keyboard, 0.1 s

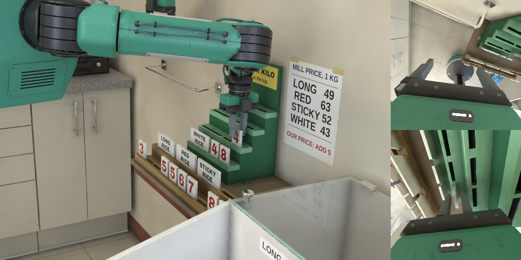R 140 525 1579, 0 100 0, 88 0 48, 24. L -114 276 1884, 0 100 0, 62 0 -78, 110. Base. Camera 675, 1 31 95, 100 -2 0

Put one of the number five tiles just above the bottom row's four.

R> a1 r2
